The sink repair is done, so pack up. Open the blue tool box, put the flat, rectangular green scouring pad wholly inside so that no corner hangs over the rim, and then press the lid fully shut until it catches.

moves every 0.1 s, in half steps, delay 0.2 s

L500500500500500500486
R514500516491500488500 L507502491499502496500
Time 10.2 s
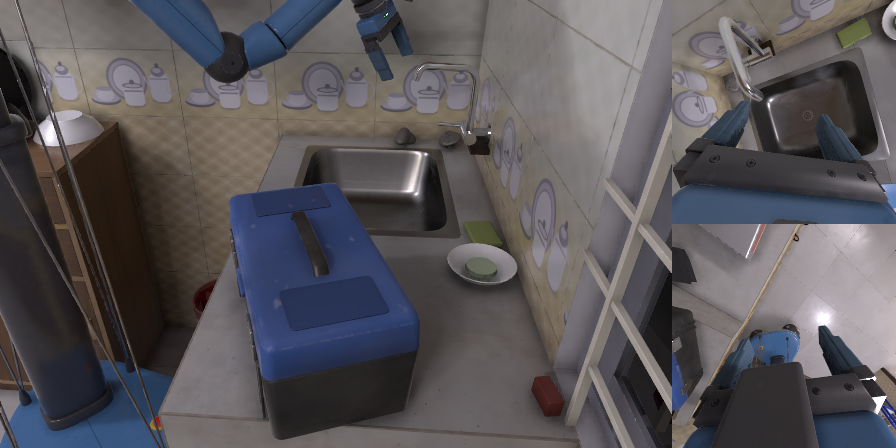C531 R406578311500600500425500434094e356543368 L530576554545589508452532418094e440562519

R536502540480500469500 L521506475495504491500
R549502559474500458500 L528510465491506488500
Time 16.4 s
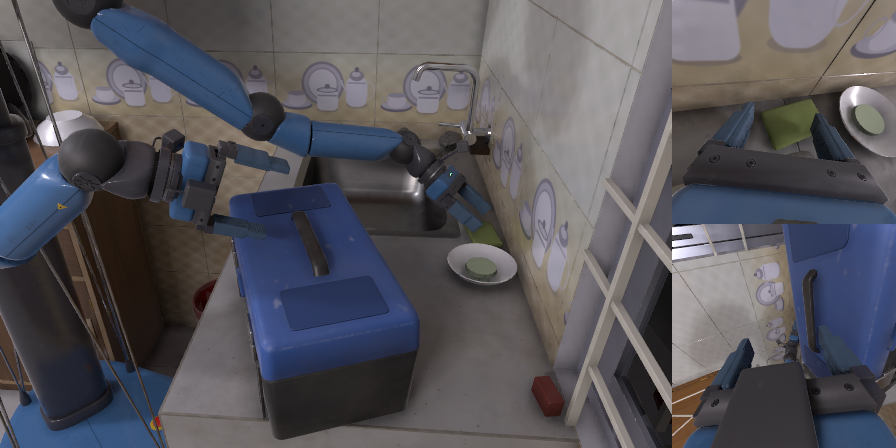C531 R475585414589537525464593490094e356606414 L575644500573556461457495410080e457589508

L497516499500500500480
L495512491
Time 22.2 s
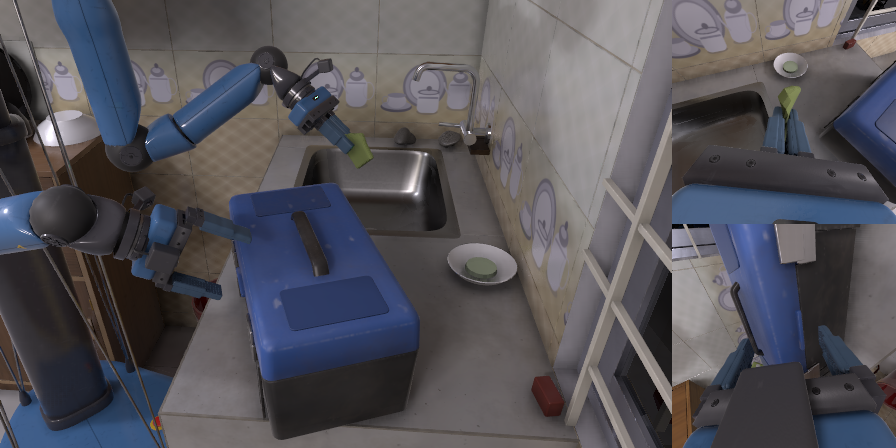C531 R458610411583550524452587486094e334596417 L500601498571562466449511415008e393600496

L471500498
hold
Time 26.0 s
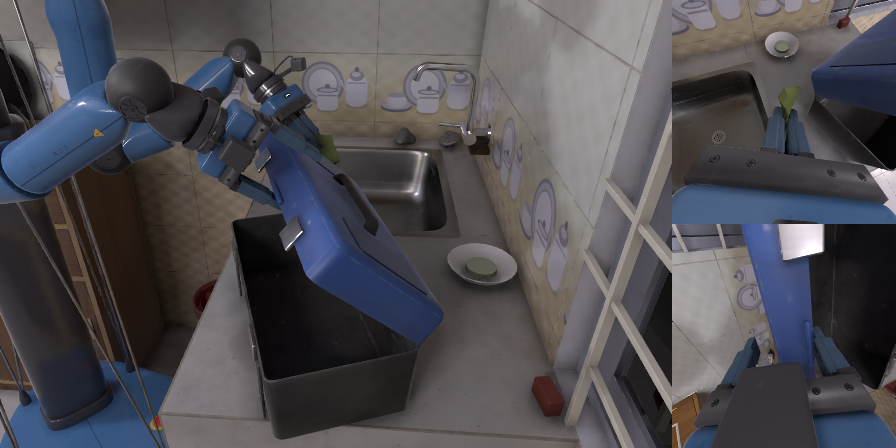C531 R483579418577561522442580483076e367578416 L487601497566568467448510415008e383600493

R587490524497500514500 L458506424511524519500
R576494522496500512500 L463506420510528516500
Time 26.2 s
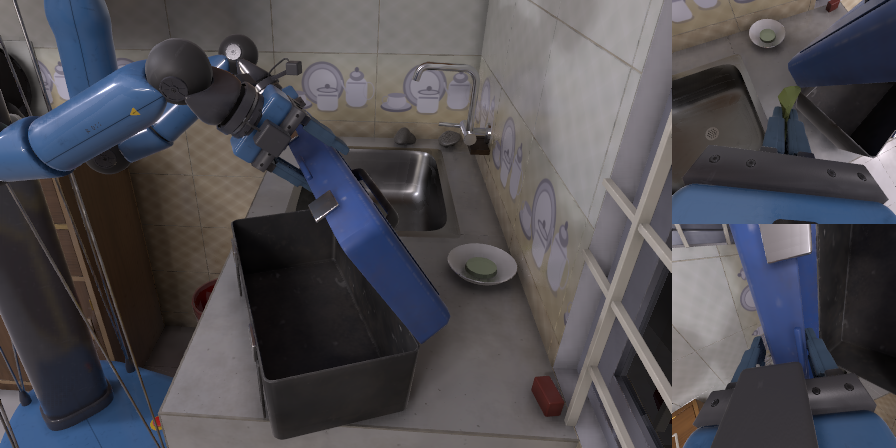C531 R496575422574564521439577482058e376569417 L481602488556575466440509421008e382600493

R562496518496500508500 L465508415507530514500
R543500514498500507500 L469510409504532511500
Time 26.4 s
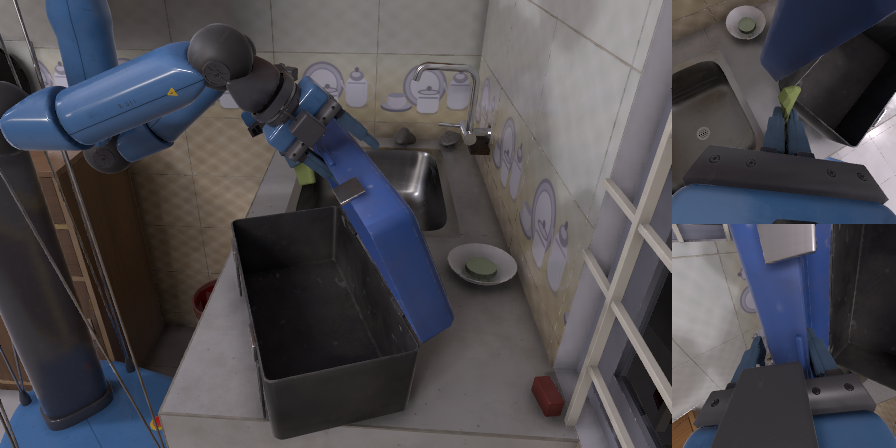C531 R504575424571567521436574481058e385557418 L478602481550579465434508425008e382600494

R524500506498500507500 L479512406498534507500
R509502501 L490512402491538505500
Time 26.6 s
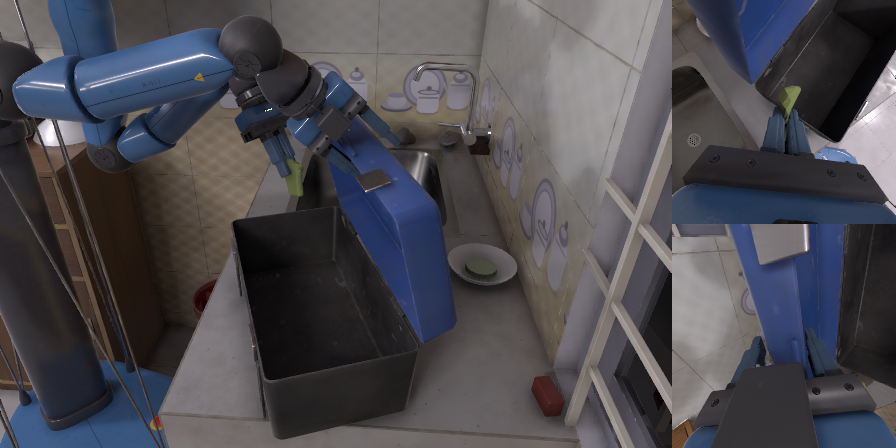C531 R512574426568570520433571480058e391545419 L473604470540583462424507435008e384600495

R502502499 L501512404486538503500
L503510433487526500500
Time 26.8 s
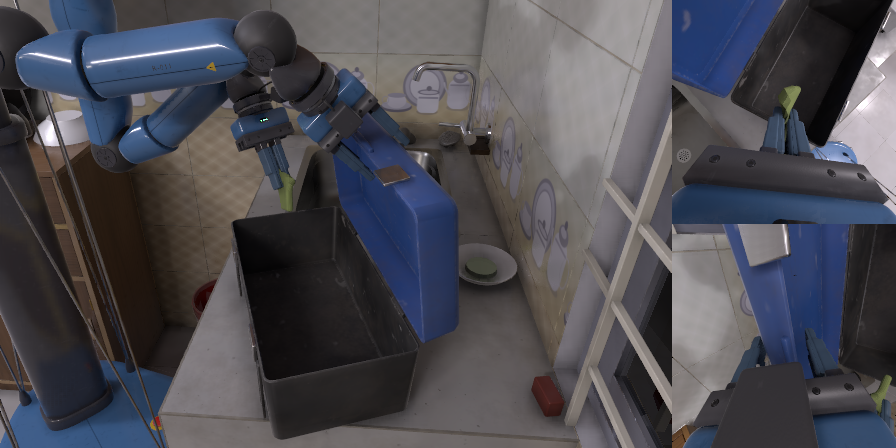C531 R514574427567572519431570480058e395535420 L471605459532584456416504446008e386600495

L502504471
hold
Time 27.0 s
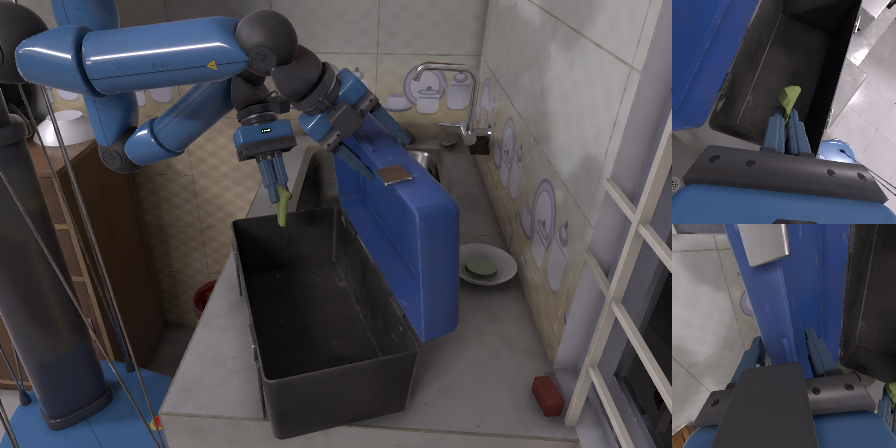C531 R514574427567572519431570480058e395533420 L472607450525582448410501457008e390600495

hold
L500500500
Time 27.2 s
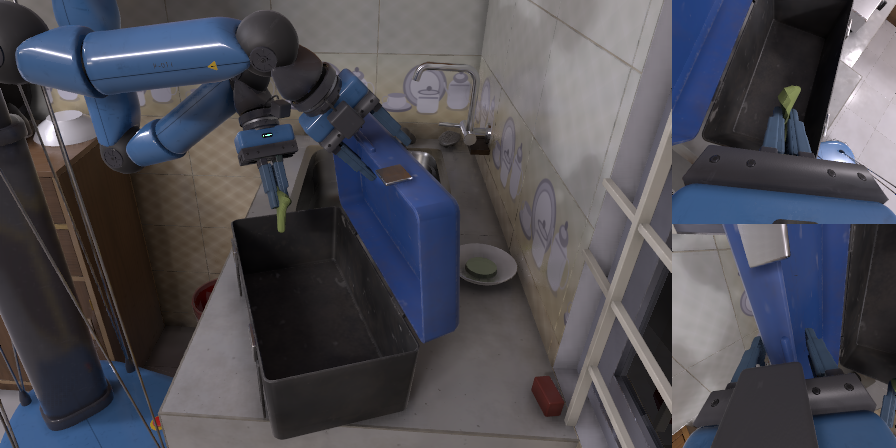C531 R514574427567572520431570480058e395533420 L472607448524581447409501459008e391600495

hold
hold
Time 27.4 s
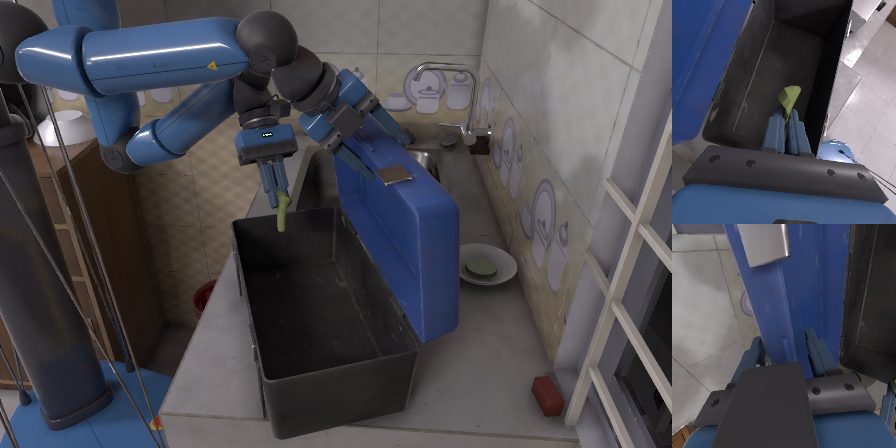C531 R514574427567572519431570480058e395533420 L472607448525581446409501459008e391600495

L502502499
hold
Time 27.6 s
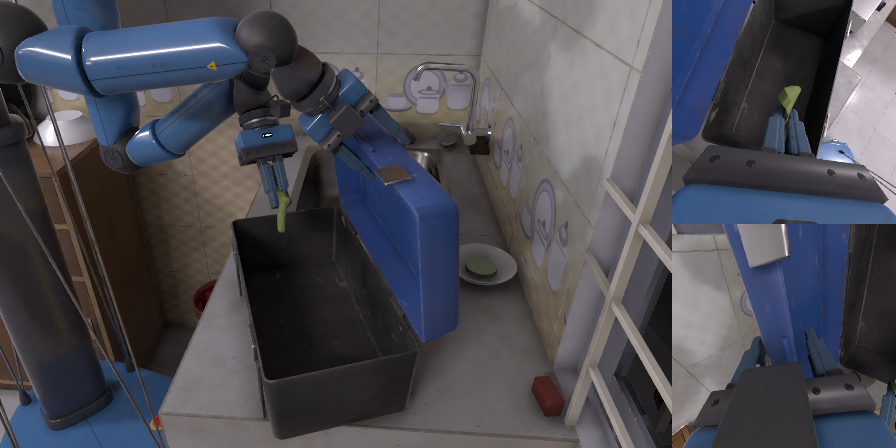C531 R514574427567572519431570480058e395533420 L472607448525581446409501459008e391600495

hold
L510530480
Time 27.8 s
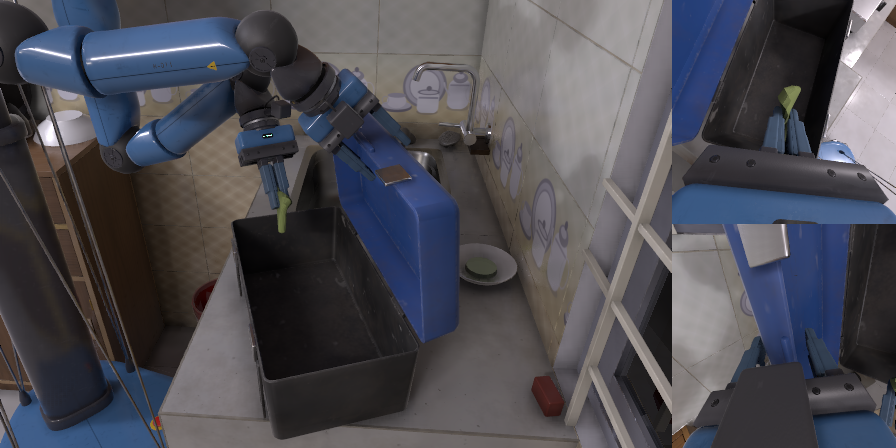C531 R514574427567572519431570480058e395533420 L472607448524581446409501459008e391600495

L519562459
L523580447
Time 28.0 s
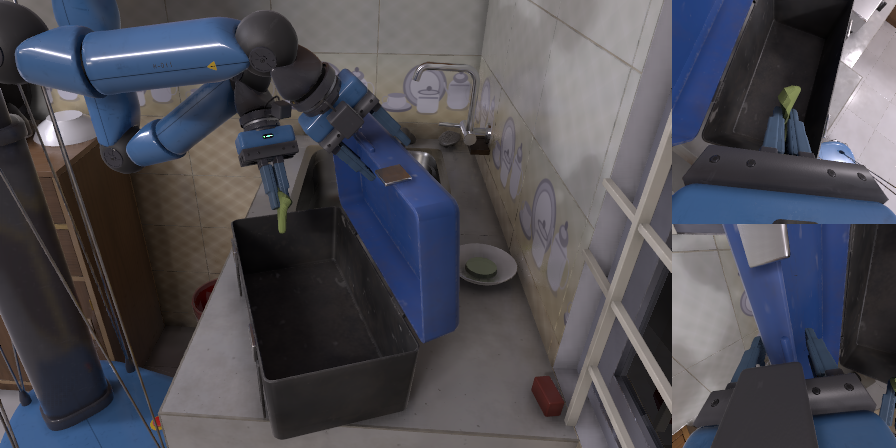C531 R514574427567572519431570480058e395533420 L472608447525581446409501459008e391600495

L525584444
L525582446
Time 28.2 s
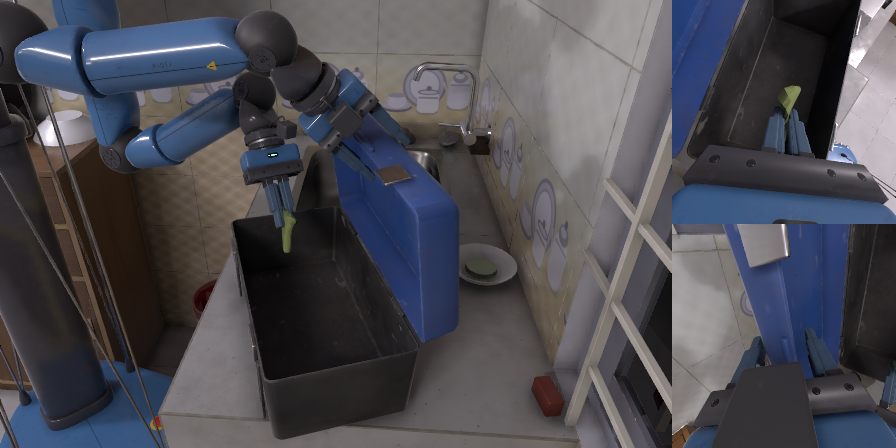C531 R514574427567572519431570480058e395533420 L475616442524581446409500459008e390600494

L524578449
L522568454
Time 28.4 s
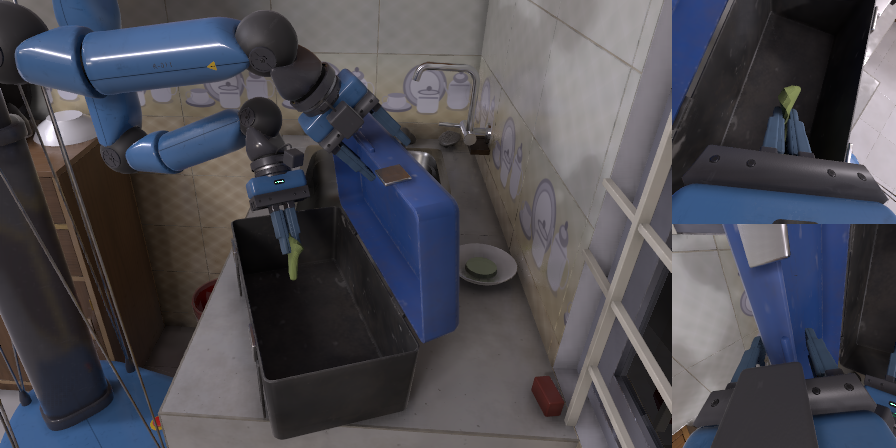C531 R514574427567572520431570480058e395533420 L477625436524581447409500459008e391600494

L516556462
L513542470
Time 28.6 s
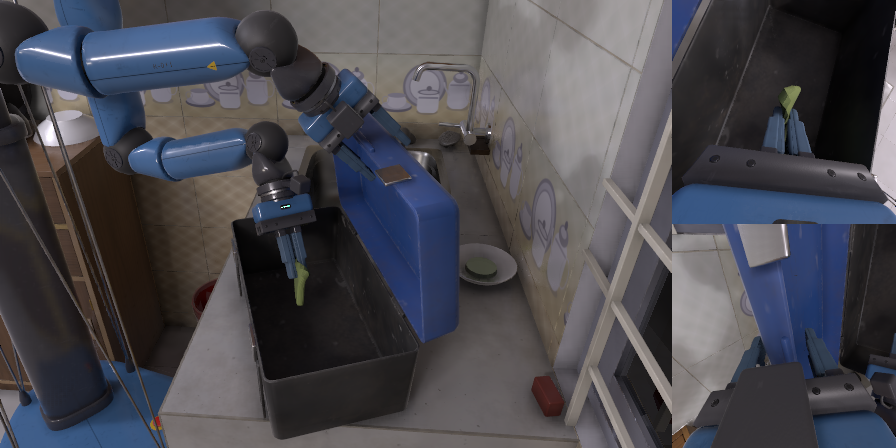C531 R514575427567572519431570480058e395533420 L480634430524581447409500459008e393600493

L508532480500500500530
L505516490
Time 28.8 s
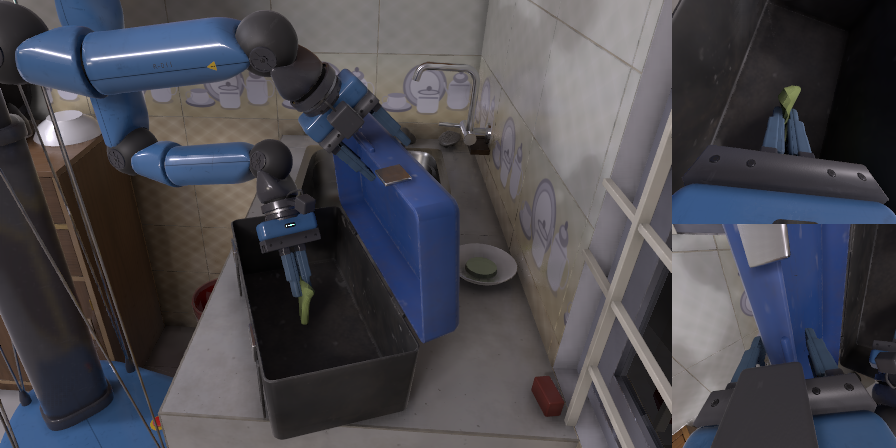C531 R514575427567572520431570480058e395533420 L481638427524581446409501459008e395600492

hold
hold
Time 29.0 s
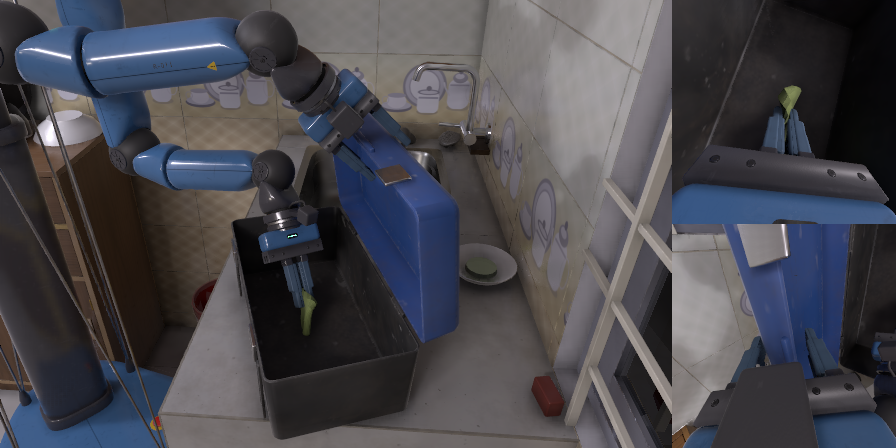C531 R514575427567572520431570480058e395533420 L482642425524581446409500459008e397600491

hold
hold
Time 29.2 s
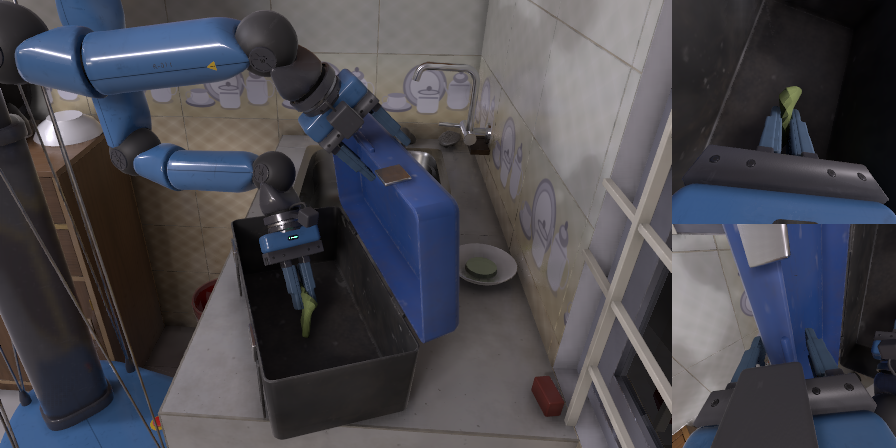C531 R514575427567572519431570480058e395533420 L483642424524581446409501459021e397600491

L500500500500500500523
hold
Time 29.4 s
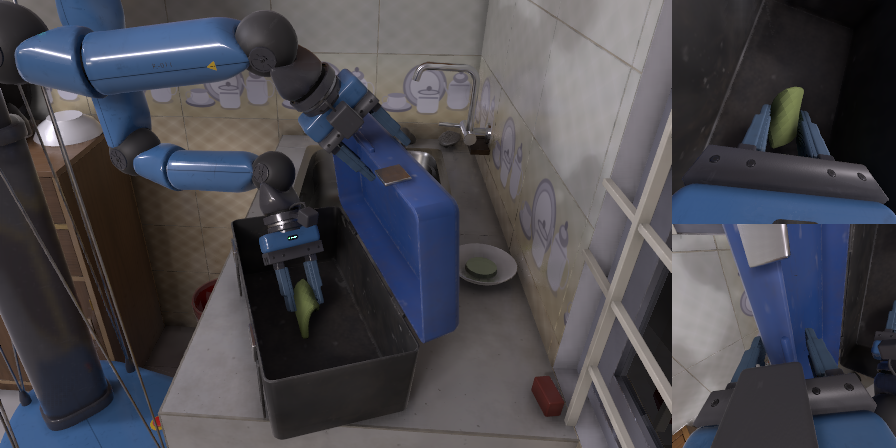C531 R514575427567572519431570480058e395533420 L483642424524581446409501459038e397600491

hold
hold
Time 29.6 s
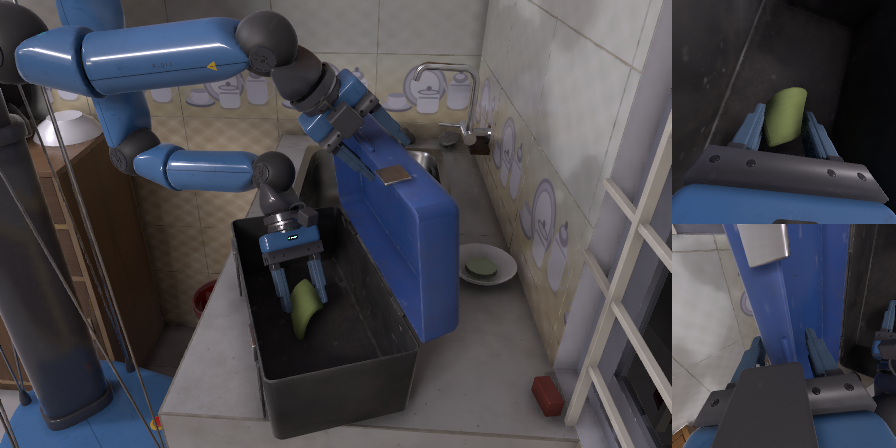C531 R514575427567572519431570480058e395533420 L483642424524581446409501459052e397600491

hold
L498496501
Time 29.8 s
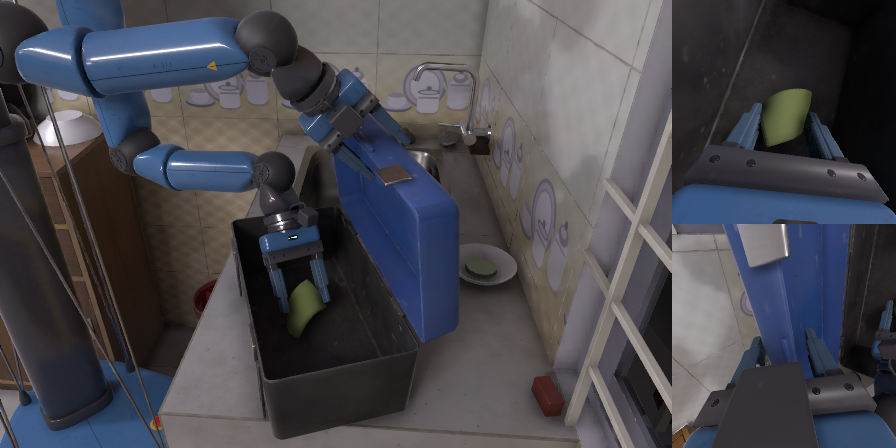C531 R514575427567572519431570480058e395533420 L483643424524581446409501459061e397600491

L496488506
L491468522
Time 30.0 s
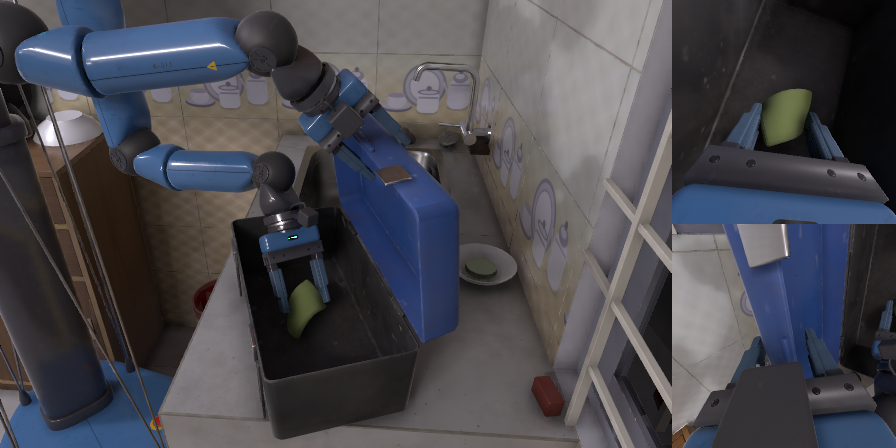C531 R514575427567572519431570480058e395533420 L483643424524581446409501459061e397600491

L484444538
L477424549
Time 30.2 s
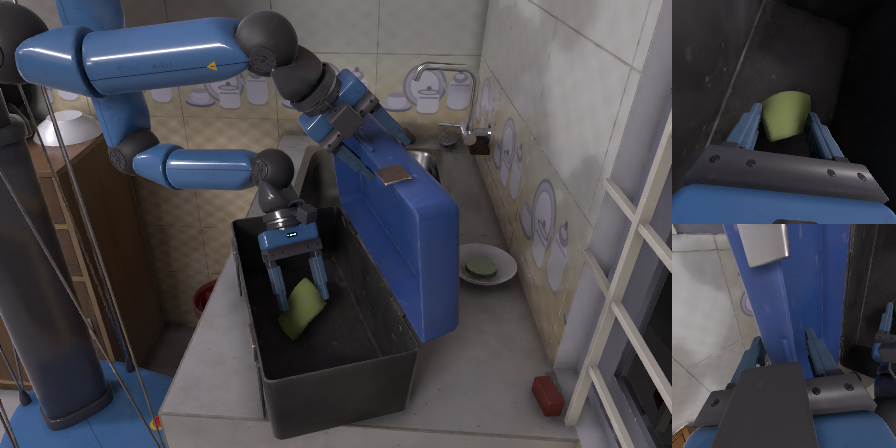C531 R514575427567572520431570480058e395533420 L482641426524581446409500459061e396600491

L473414554
L474412556
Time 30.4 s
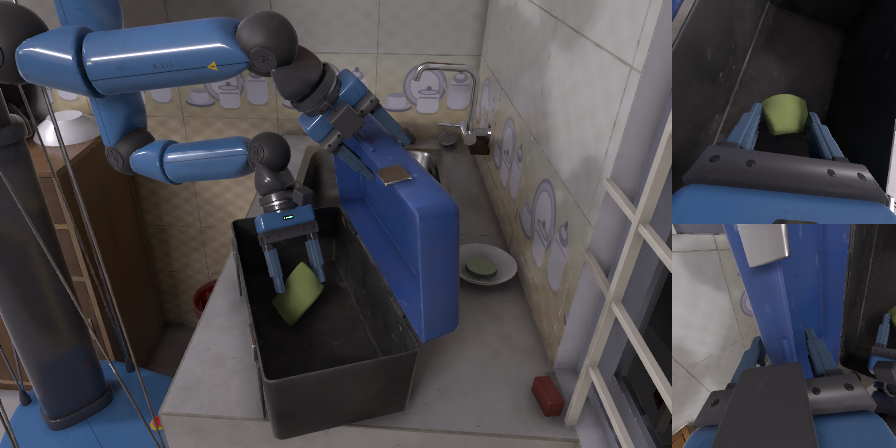C531 R514575427567572520431570480058e395533420 L481636429524581446409501459061e394600493

L474414558
L477418553
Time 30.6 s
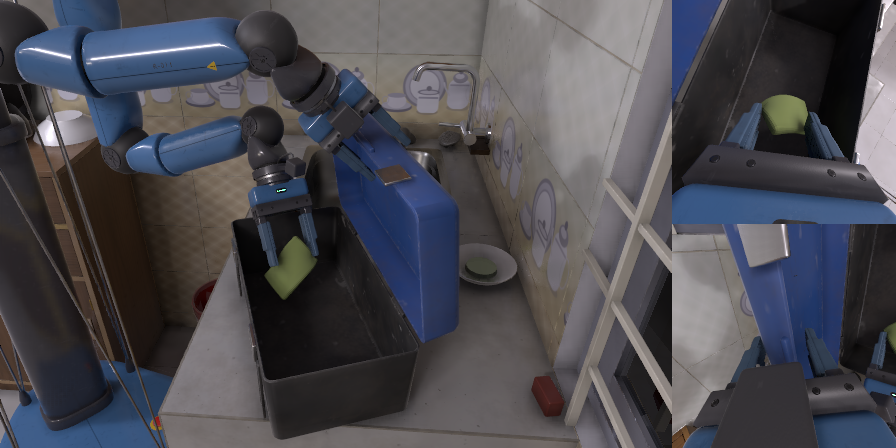C531 R514575427567572519431570480058e395533420 L477624437525581446409501459061e391600494

L478430546
L488458526
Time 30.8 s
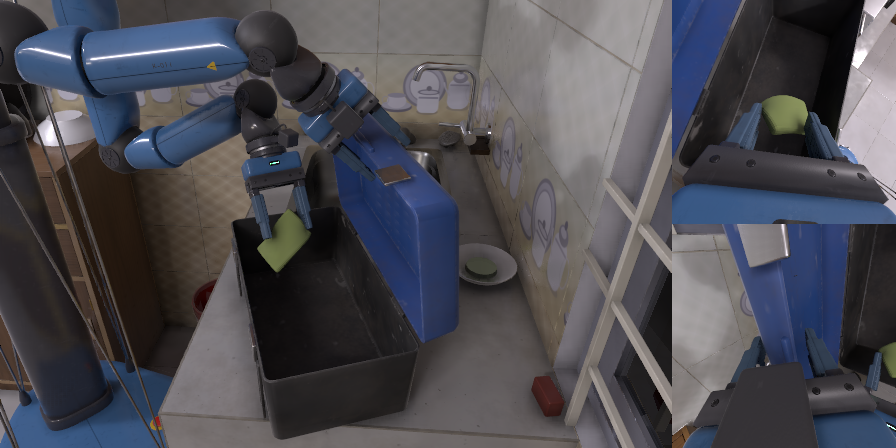C531 R514575427567572519431570480058e395533420 L474614443525581446409501459061e390600495

L496486508
hold
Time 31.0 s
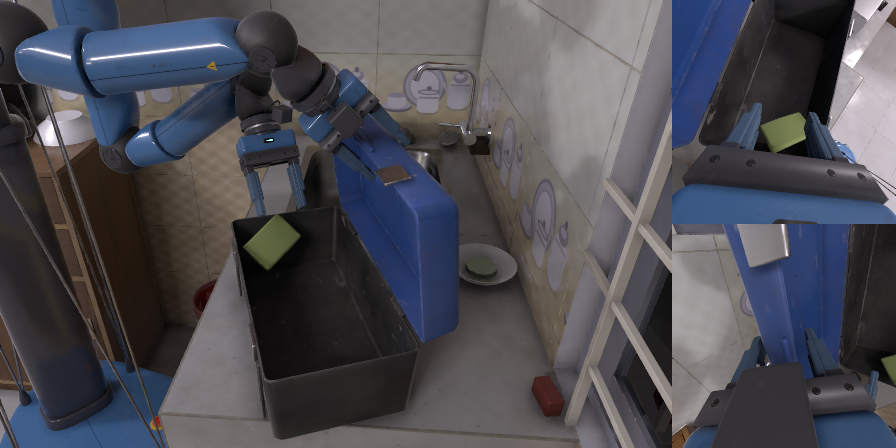C531 R514575427567572519431570480058e395533420 L472608448525581446409501459061e390600495

hold
R497500499 L496494554499484498509
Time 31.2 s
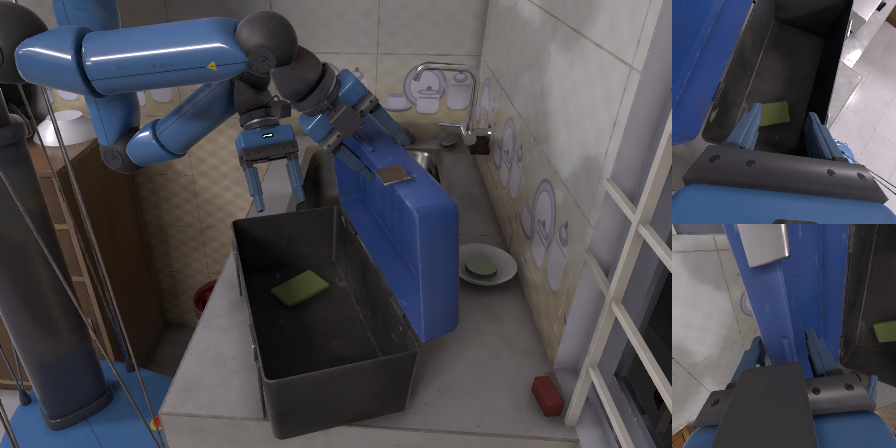C531 R514575427567572519431570480058e395533420 L472607448524581446409501459061e391600494

R493500498499500498500 L496488608500466494518
R483500495502502493500 L508484629500458494500
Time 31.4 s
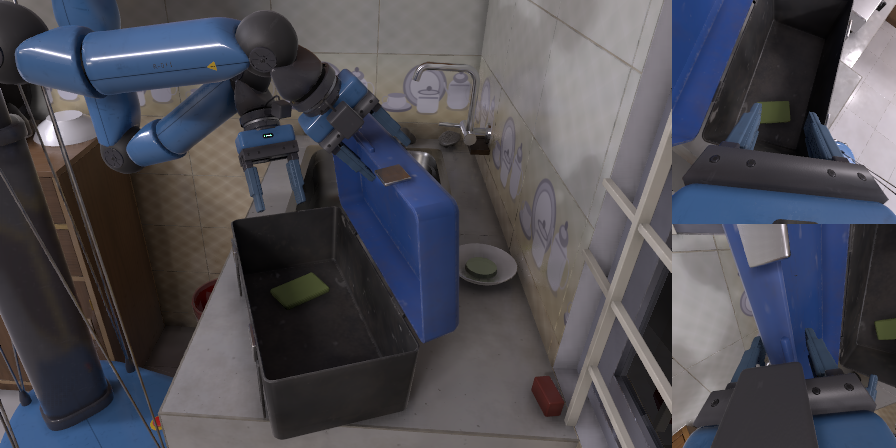C531 R514575427567572520431570480058e395533420 L472607449525581447409501458061e391600494

R474502492502500489500 L524482625500458494526
R462504488505500483500 L537482610501464496500
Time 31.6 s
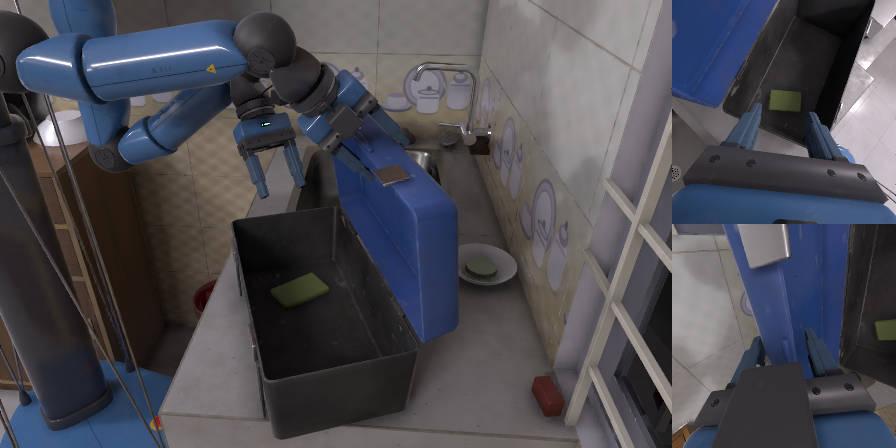C531 R514575427568571519432571480058e394536420 L472605463535580451416503445061e385600495

R452506485507500478500 L548484591502470495500
R440510481506500476500 L558486585502474495507
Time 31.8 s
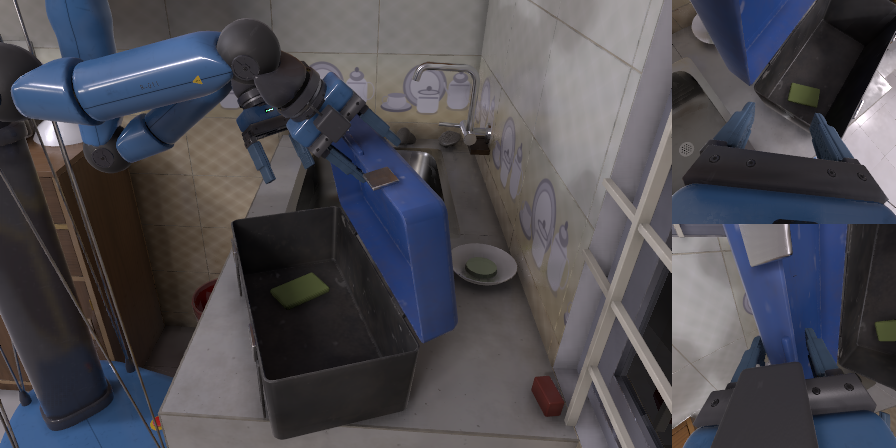C531 R510574426572567520436574481058e391546419 L475603476543579456426504433085e383600495

R419518476506500476500 L573484591502476495500
R405526473506500481518 L570482581502482495500
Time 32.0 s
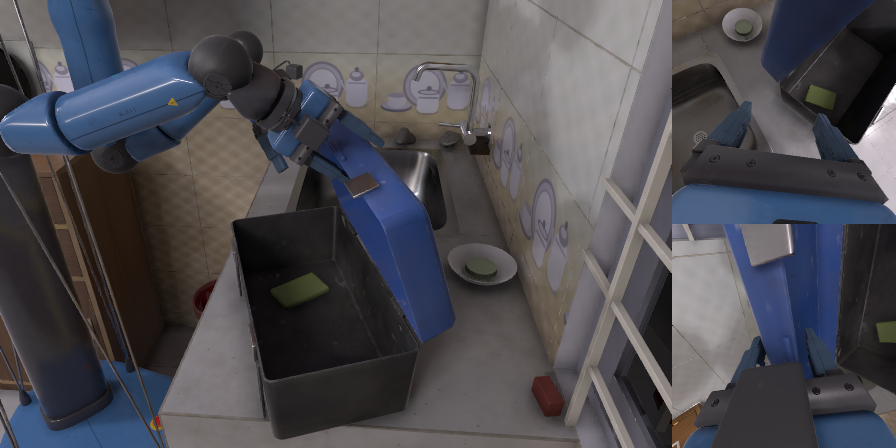C531 R504575424577560522443580483058e384558418 L481602485549578461433506426093e386600494

R408532474504500488500 L537490544501490497500
R414536474502500493500
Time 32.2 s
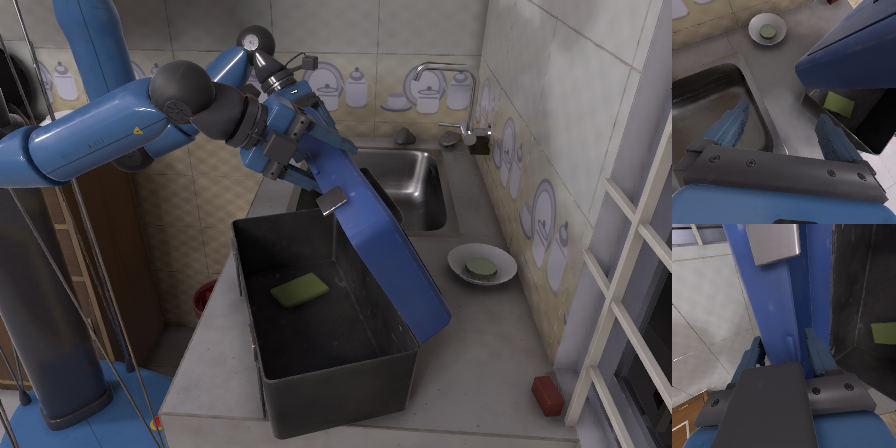C531 R495578421582552523450585485058e374571417 L489600495553577466439507421094e393600496

R417546475501500496500 L500498500
R421558475501500496500
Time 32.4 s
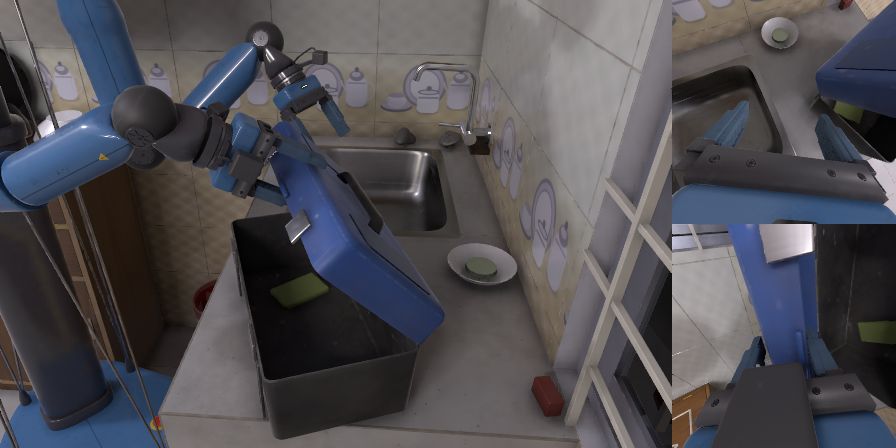C531 R487581419583550524452587486058e364580416 L492599498554577467441507419094e397600498

R431566480
R446568486
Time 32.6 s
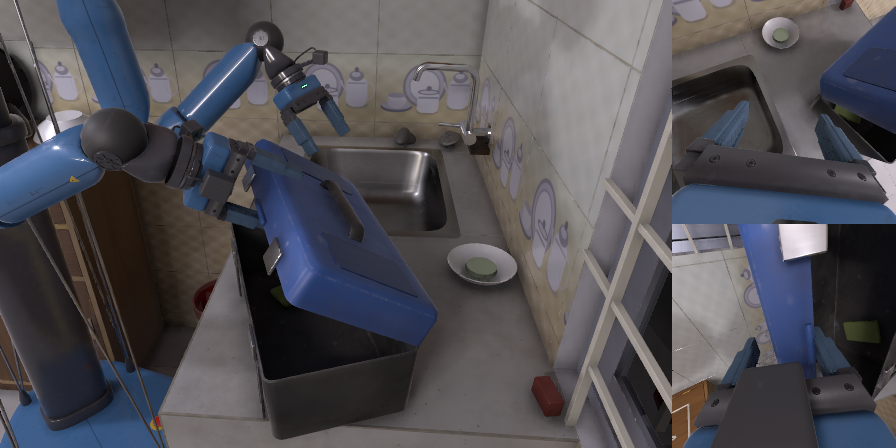C531 R476588416584548524454588487076e355586416 L492599499555577468442508419094e398600498

R460566489
R471566491
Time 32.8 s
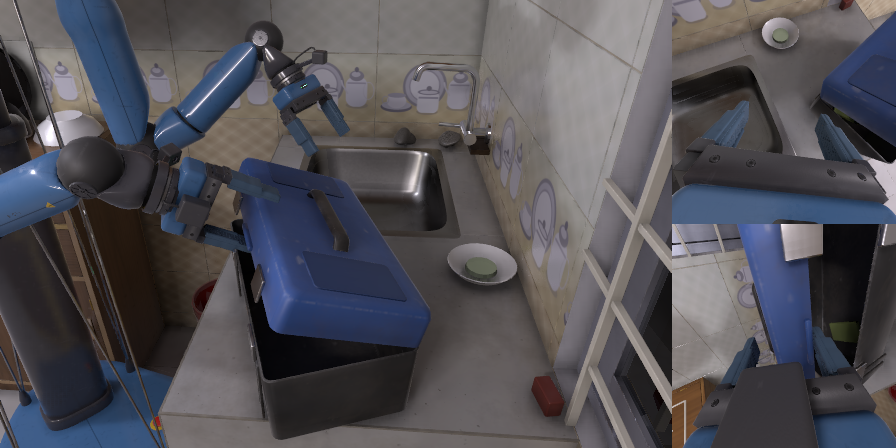C531 R469595414585547524455588487076e346591416 L492599498555577468442508419094e398600498

R481568494 L498500501
R489564498
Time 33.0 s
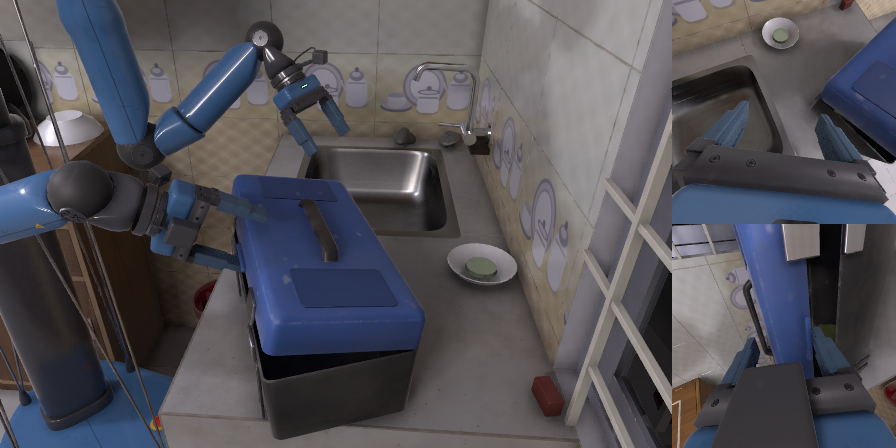C531 R465603413585547524455588487076e341594416 L492599498555577468442508419094e398600498

R493548498
R496532499
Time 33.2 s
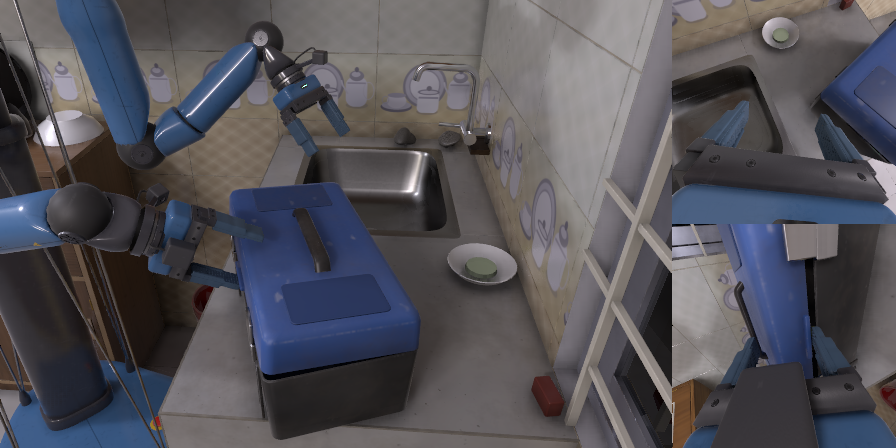C531 R464609412585547524455588487076e337595417 L492599498555577468442508419094e397600498

hold
R497504499501500502509
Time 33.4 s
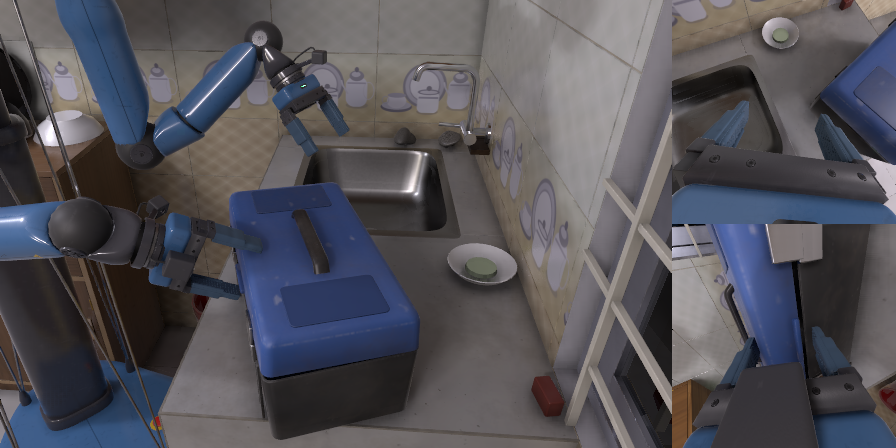C531 R463613412585546524456589487077e336595417 L492599498555577468442508419094e397600498

R493490498
R481472494499500503517
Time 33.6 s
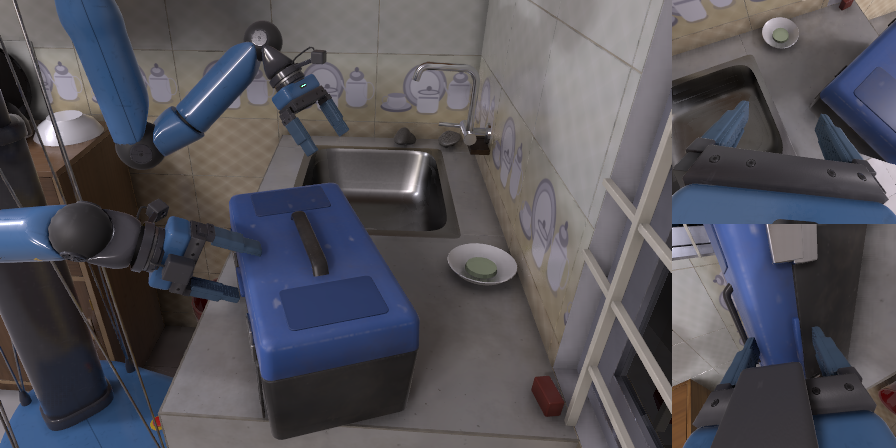C531 R463615412586546524456589487077e336596417 L491599499555577468442508419094e397600498

R466454489499500498500
R455442488501500497500
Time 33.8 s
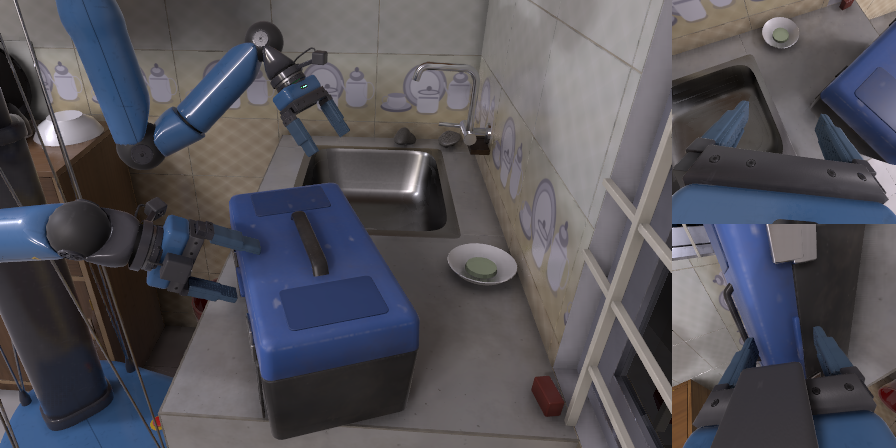C531 R462614412585546524455589487080e335596417 L492599499555577468442508419094e397600498

R461424491502500495500
R472412493
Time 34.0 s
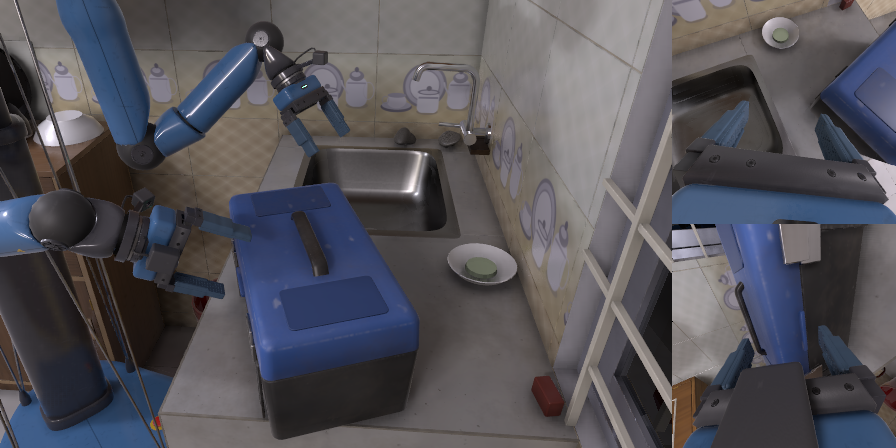C531 R458608410585546524456589487094e333597417 L492599498555577468442508419094e397600498

R483408495501500496500
R493424498
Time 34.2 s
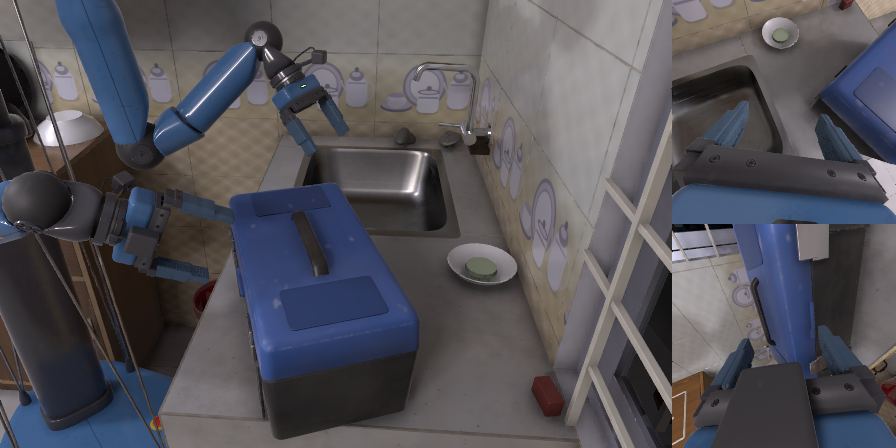C531 R453599409586544524458590488094e330597417 L491599498555577468442508419094e397600498

R499460498
R500488500
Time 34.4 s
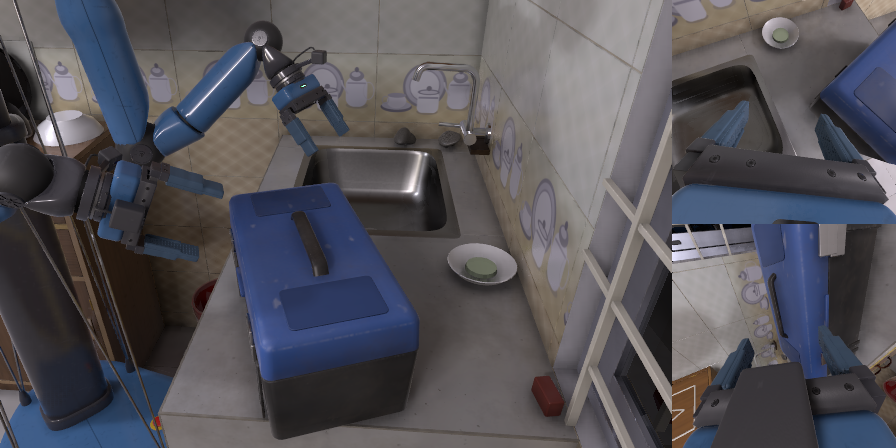C531 R452589409587543524459590488094e331597417 L492599499555577468442508419094e397600498

hold
hold
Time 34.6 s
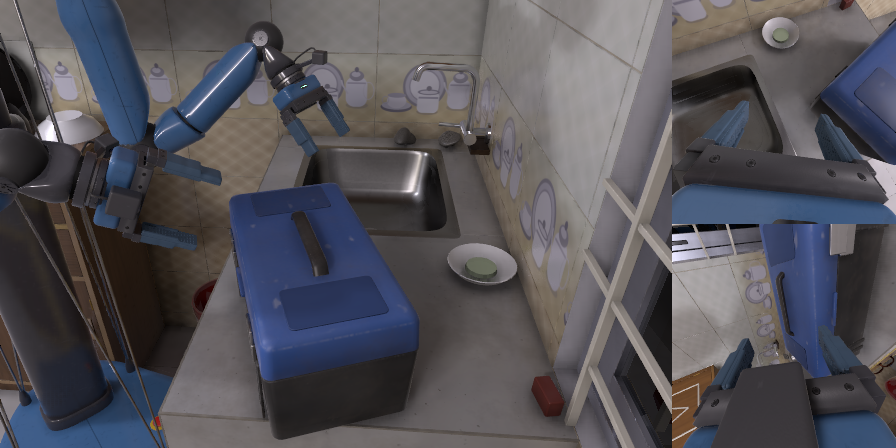C531 R452586409587543524459590488094e332597416 L492599499555577468442508419094e397600498

R500500500
hold
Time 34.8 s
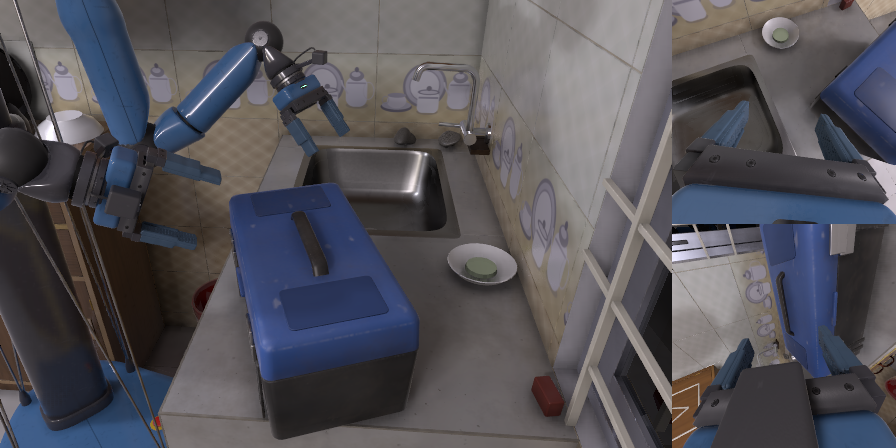C531 R452586409587543524459590488094e332597416 L492599498555577468442508419094e397600498

R502500499
L500498500
